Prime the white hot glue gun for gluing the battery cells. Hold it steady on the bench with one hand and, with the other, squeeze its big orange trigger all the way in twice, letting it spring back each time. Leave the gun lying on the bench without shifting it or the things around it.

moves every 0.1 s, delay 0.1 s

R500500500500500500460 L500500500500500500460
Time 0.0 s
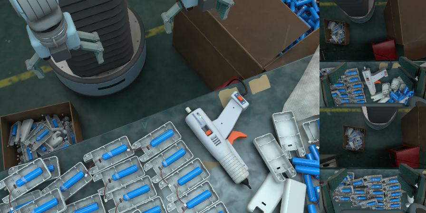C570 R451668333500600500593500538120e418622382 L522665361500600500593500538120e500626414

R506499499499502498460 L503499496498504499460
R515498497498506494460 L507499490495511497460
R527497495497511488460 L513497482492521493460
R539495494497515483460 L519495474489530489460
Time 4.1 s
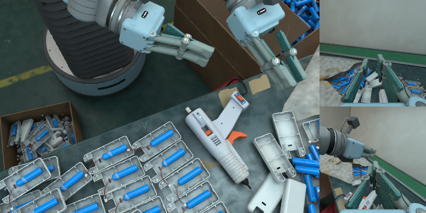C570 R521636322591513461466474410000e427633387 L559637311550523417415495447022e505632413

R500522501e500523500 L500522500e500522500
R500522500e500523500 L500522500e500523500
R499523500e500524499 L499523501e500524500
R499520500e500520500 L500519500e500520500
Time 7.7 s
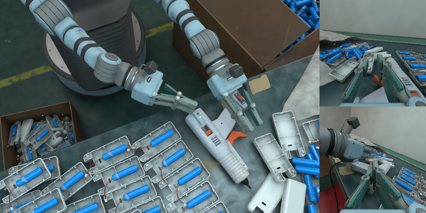C570 R521700322591513461466474410000e427698387 L559701311550523417415495447022e505696413

R499521499501501502500
R499523499
R500518499
R500515500
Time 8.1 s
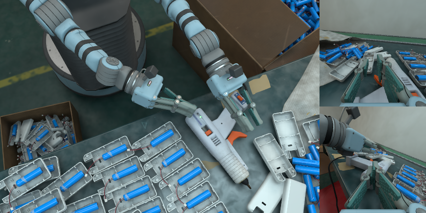C570 R521706322591512460464474410000e427699387 L559701312550523417415495447022e505696413

R500513499
R500511499
hold
hold
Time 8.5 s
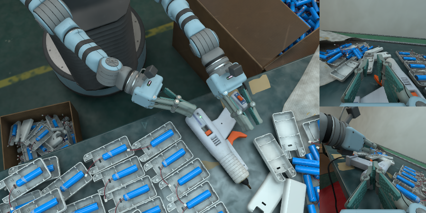C570 R521706322591512460464474410000e427698387 L559701312550523417415495447022e505696413

Re500495498 L501513496501500499500
L501523495
R500510499 L500523496
L500519498500500500500
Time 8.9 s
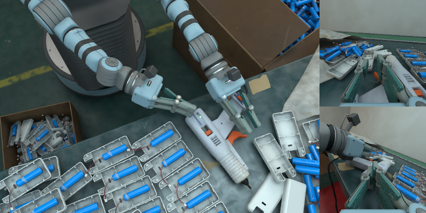C570 R521706322591512460464474410000e427698387 L559707311551523417415496447022e504694413

L501513499
L501511499
L501510499502500503500
L500512500503499506500
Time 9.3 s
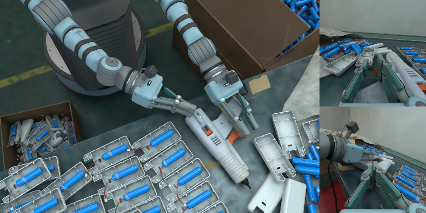C570 R521706322591512460464474410000e427698387 L559709311550522416415495447022e505695413

L500514502504499508500e501500499
L499515502505499510500e501504501
L499515501e501503500
R501511499 L499515500505500504500e500502500
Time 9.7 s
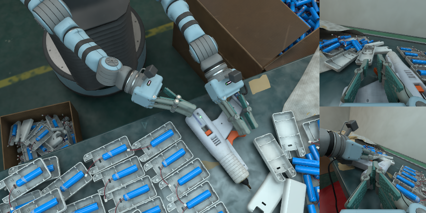C570 R521706322591512460464474410000e427698387 L559710312549527417417487446022e505695413

Re500495499
Le500501500
Le500503500
Le500506500
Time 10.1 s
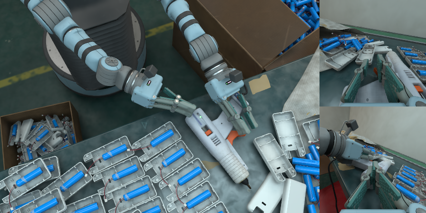C570 R521706322591512460464474410000e427698387 L559710312549528418417487446022e505694413

R501511498 Le500504501
Re500496499
R501512498 L499516501506500504500
L498518502507500507500
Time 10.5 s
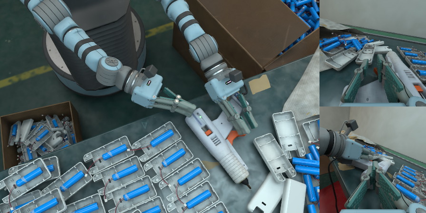C570 R521706322591512460464474410000e427697387 L559710312549529418417486445022e505695413

R501511498 L497519503508500509500
L496519503508500509500
R501512498 L496519502508500508500
L495519502508501507500
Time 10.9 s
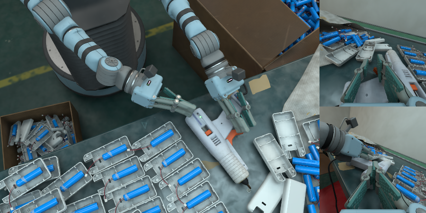C570 R521706322591512460464473410000e427697387 L558710313547536419420480444022e505693413

L495519502509501506500
L495519502508501505500
hold
hold
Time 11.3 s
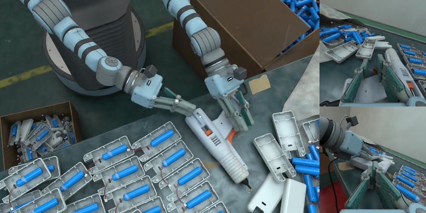C570 R521706322591512460464473410000e427697387 L557710314545540421421478443022e505691413

hold
L496519500507502502500
hold
L496520500507501503500
L497520500506501502500
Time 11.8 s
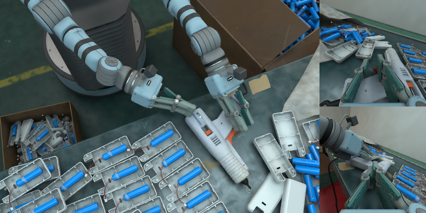C570 R521706322591512460464473410000e427697387 L557710314545541421421478443022e505691413

L500519498505501500500
L502517497503501497500
L503515495502502493500
L503513494501503489500
